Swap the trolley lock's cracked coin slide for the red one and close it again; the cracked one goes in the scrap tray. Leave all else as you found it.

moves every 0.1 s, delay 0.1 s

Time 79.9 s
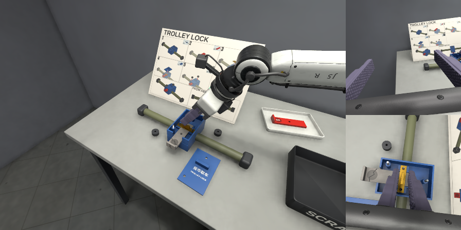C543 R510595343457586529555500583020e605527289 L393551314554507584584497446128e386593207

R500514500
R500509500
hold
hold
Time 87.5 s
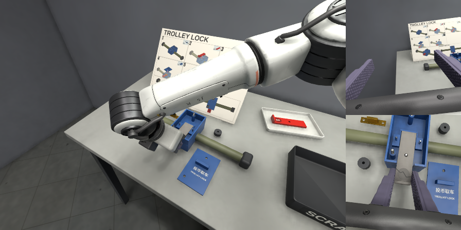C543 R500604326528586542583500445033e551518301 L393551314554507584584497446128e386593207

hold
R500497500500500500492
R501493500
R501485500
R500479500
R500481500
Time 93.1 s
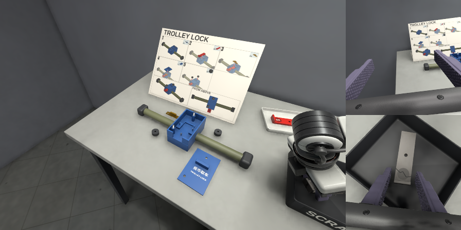C543 R598612295552586500500500400051e627528266 L393551314554507584584497446128e386593207

R502473514501501502500
R503474528500502504500
R504480541500504506500
R504487548500505508500e493491510
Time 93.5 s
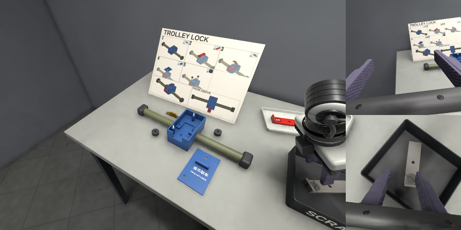C543 R598596304547588498497500400051e627521263 L393546316554507584584497446128e385589208

R504492551501505509500e490492514
R504495552502505510500e488493516
R504498552502505510500e487497518
R505499553502505510500
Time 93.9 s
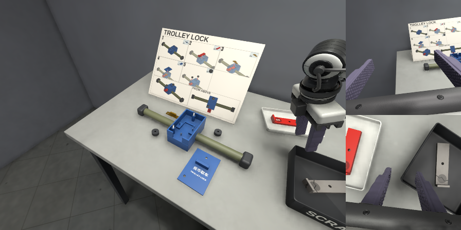C543 R600597326534594496489500401051e623522269 L393551314554507584584497446128e386593207

R505501554502505510500
R505503553502505509500
R504507552503505508500
R504510548503504506500
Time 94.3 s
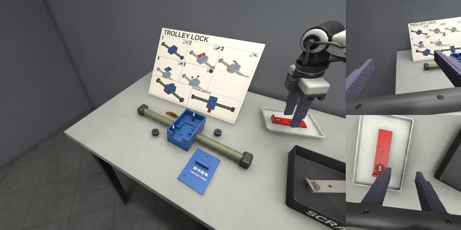C543 R602597349519598495481499402051e615523280 L393550314554507584584497446128e386593207

R504515533502502503500
R502517517
R501512506
hold
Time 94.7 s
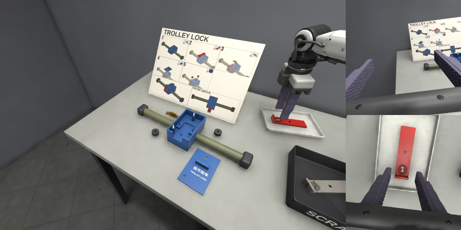C543 R603603361514599496478499402051e605528289 L393550314554507584584497446128e386593206

hold
hold
R501505499
R502510499500499500500
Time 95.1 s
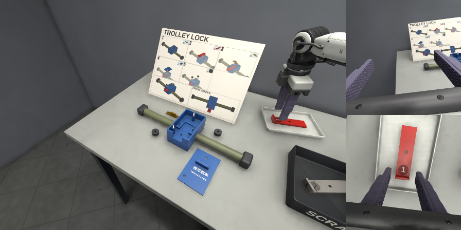C543 R603604361515599497479500402051e605529290 L393550314554507584584497446128e386593207

R501517500
R500520500
R500516500
R500509500
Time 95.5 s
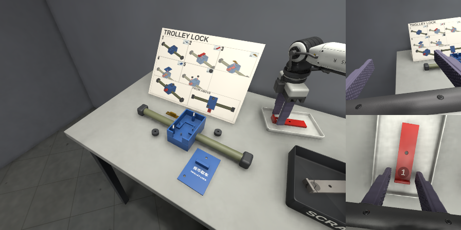C543 R603611361515599497479500402051e605531290 L393550314554507584584497446128e386593207

R500504500
R500501500
hold
R500500500500500500476
hold
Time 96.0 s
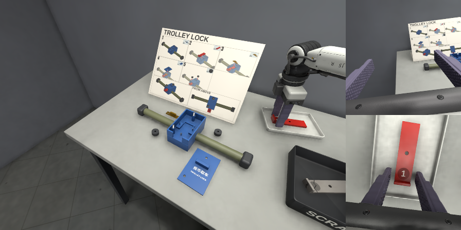C543 R603613361515599497479500402051e605533290 L393550314554507584584497446128e386593207

hold
hold
hold
hold
R500499500
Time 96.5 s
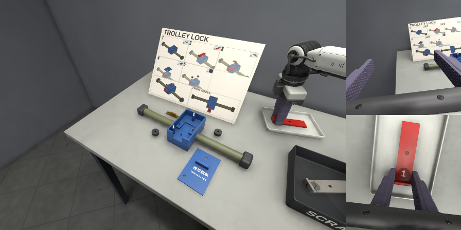C543 R603613361515599497479500402033e605533290 L393550314554507584584497446128e386593207

R500494500500500500492
R500488500
R500481500
R500477500
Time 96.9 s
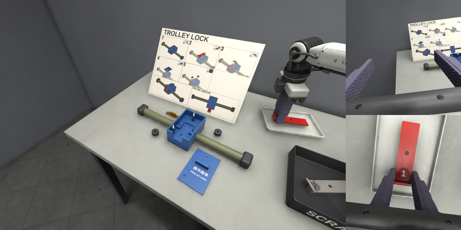C543 R603609361515599497479500402033e605531290 L393550314554507584584497446128e386593207

R500480500
R500486500
R500493500
hold
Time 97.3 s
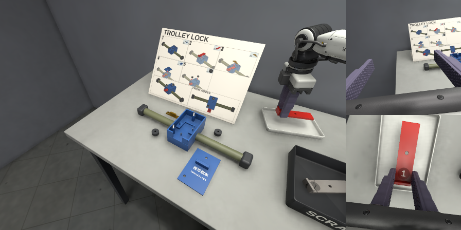C543 R603602361515599497479500402033e605528289 L393550314554507584584497446128e386593207

hold
R500500500
R499499499
R493497492
R484494484500498500500e511491490
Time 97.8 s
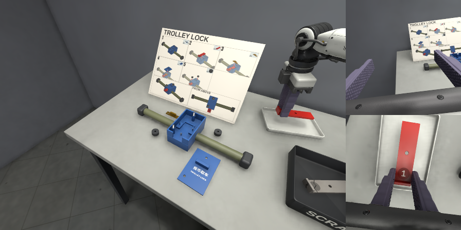C543 R603601360515599497479500402033e605528289 L393550314554507584584497446128e386593207

R473491477500494500500e513486486
R463488472499489500500
R457488472499485501500
R454489474499482501500
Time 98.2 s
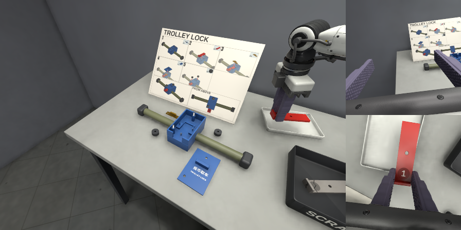C543 R590597350516599499492501400033e611523284 L393550314554507584584497446128e386593207

R452490476499481500500
R450491478499480500500
R449492481499480501500
R448493483499480501500
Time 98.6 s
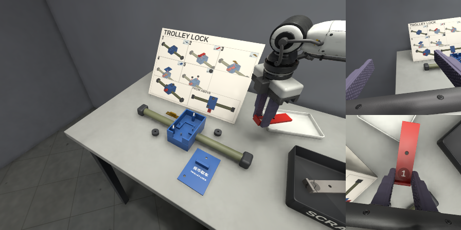C543 R569593340515599503521500402033e611520283 L393550314554507584584497446128e386593207

R447494484500481500500e480491513
R447495485500481500500e476490514
R447495487500481501500e473491515
R447495489499481501500
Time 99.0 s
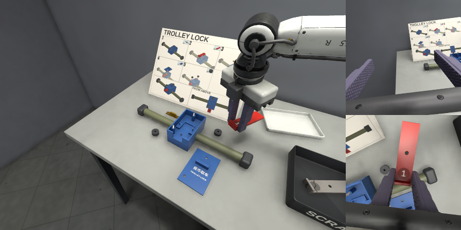C543 R546590333514599508548500412033e602516288 L393551314554507584584497446128e386593207

R447497490499481500500
R446498491500480500500
R445500492500481501500
R446501493500483501500
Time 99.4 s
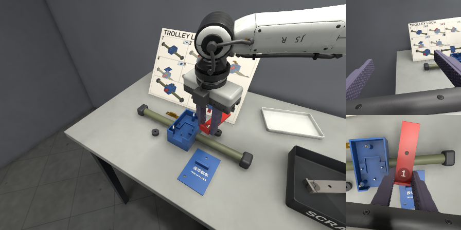C543 R522589328511599511572499431033e587514295 L393551314554507584584497446128e386593206

R449504494500487501500
R454507495501491501500
R471513497
R488516500
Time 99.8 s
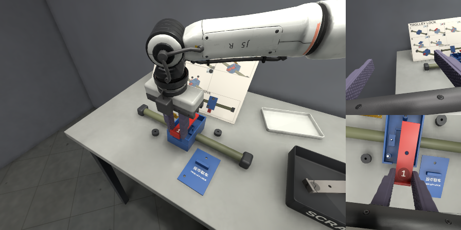C543 R501592325509599512583500444033e569515300 L393551314554507584584497446128e386593207

R498512501500500501500
R500504500
hold
hold
hold
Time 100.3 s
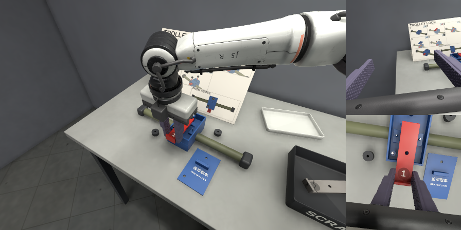C543 R500595325508599513583500444033e567517301 L393551314554507584584497446128e386593207

hold
R500501500
R500503501
R500505500499500500500
R500506500
R500506500
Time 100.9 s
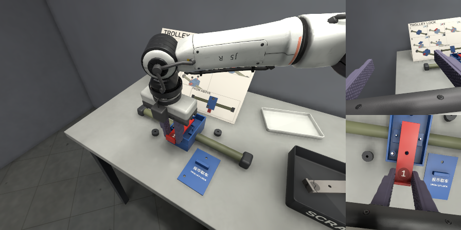C543 R500597326508599512583500444033e567518301 L393551314554507584584497446128e386593207

R500506500
R500506500
R500506500
R500505500
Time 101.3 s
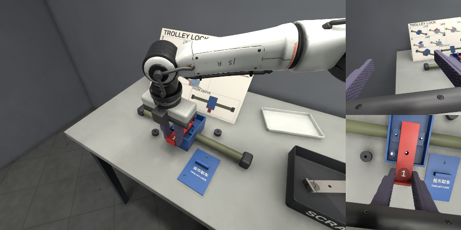C543 R500600326508599512583500444033e566519302 L393551314554507584584497446128e386593207

R500505500
R500505500
R500506500
R500506500
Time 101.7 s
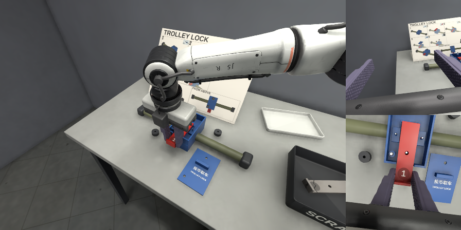C543 R500602326508599512583500444033e566521302 L393551314554507584584497446128e386593207

R500506500e499500500
R500506500e499500500
R500505500e499500500
hold
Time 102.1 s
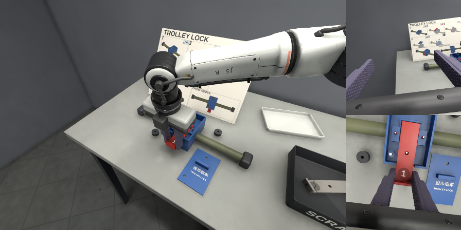C543 R500605326508599512583500444033e566521302 L393551314554507584584497446128e386593207

hold
R500501500
hold
R500501500500499500518
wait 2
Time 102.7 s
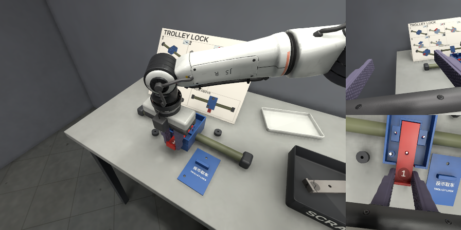C543 R500601326508599513583500444033e565517303 L393546316554507584584497446128e385589208

hold
hold
hold
hold
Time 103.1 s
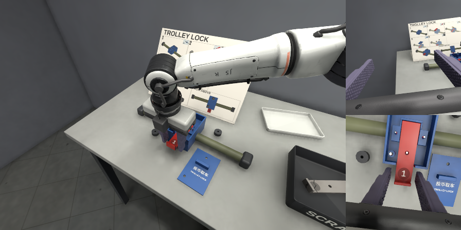C543 R500605326508599512584500445051e566521302 L393550314554507584584497446128e386593207

R500492500
R500482500500500500469
R501471507502491499500
R501463516505479497500
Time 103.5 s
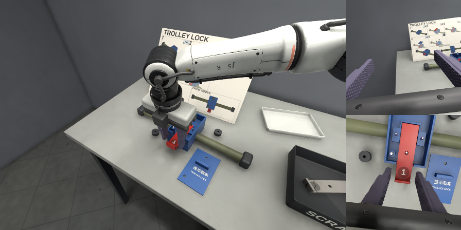C543 R500600326508599513584500446051e566519302 L393550314554507584584497446128e386593207

R501469530508467497500
R501482543511458497500
R501496549513453499500
R499504549513452501500
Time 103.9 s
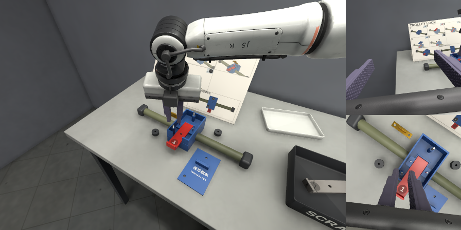C543 R500585342501596529600500496020e570511300 L393546316554507584584497446128e385589208

R498509545512454503500
R497512541512457505500
R497516537510460507500
R497520533508464507500
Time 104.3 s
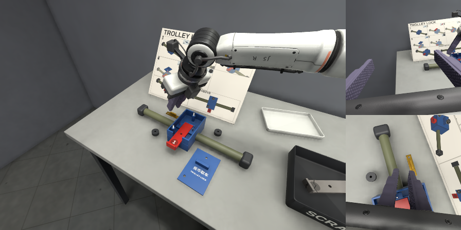C543 R499593360473589536580500560020e582525300 L393550314554507584584497446128e386593207

R498521527506472506500
R499521516504484504500e501529502
R500517507e500519500
R500509502e500508500
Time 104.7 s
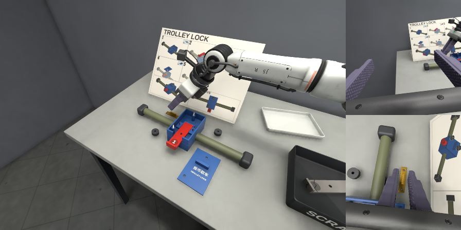C543 R498602369455584529555500583020e586538300 L393550314554507584584497446128e386593207

Re500502500
hold
hold
hold
R500506500
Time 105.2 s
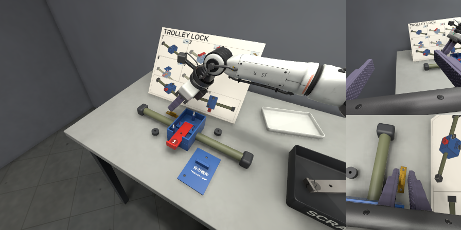C543 R498603370455584530555500583020e586540300 L393550314554507584584497446128e385593207

R500512500
R500517500
R500518500
R500514500
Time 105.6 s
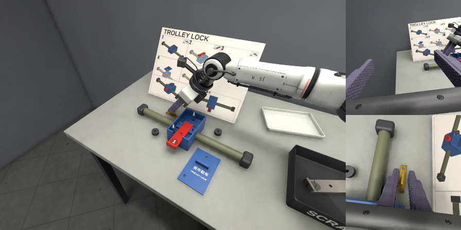C543 R498607370455584530555500583020e585542300 L393550314554507584584497446128e385593207

R500508500
hold
hold
R500500500500500500480
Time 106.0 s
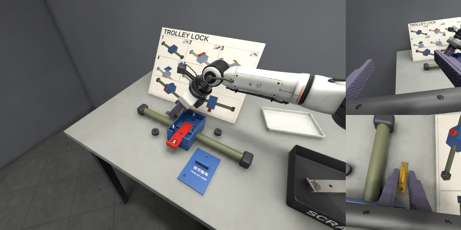C543 R498611370455584530555500583020e585545300 L393550314554507584584497446128e385593207

hold
hold
hold
R500499500
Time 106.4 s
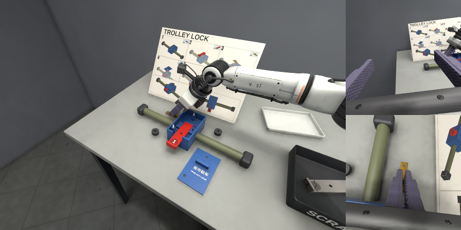C543 R498611370455584530555500583005e585545300 L393550314554507584584497446128e385593207

R500492500
R500484500
R500475500
R500470500
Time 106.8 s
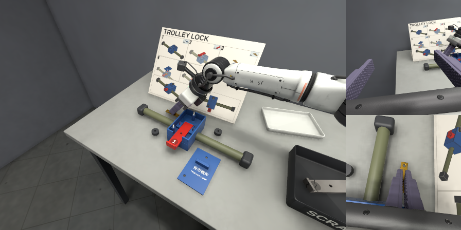C543 R498608370455584530555500583005e585543300 L393550314554507584584497446128e385593207

R500471500
R500477500
R500487500
R500495500
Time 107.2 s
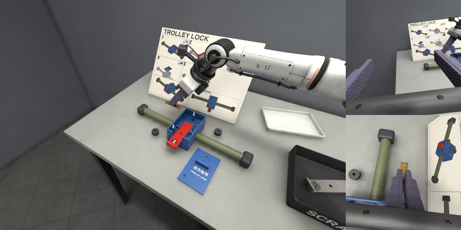C543 R498596370455584530555500583005e586538300 L393550314554507584584497446128e385593207

hold
hold
R502494495
R505488488
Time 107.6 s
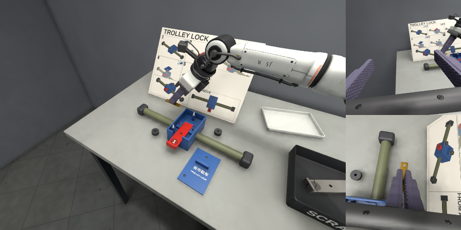C543 R498595370455584530555500583005e586537300 L393550314554507584584497446128e385593207

R510485477
R514487466
R517491459
R517496458e530491482
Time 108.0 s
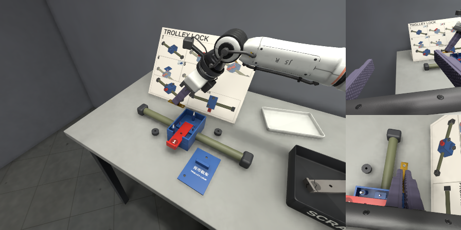C543 R502589360455584531556500583005e595534296 L393550314554507584584497446128e385593207

R516503462499500499500e526494483
R513510469
R507516482
R502516494
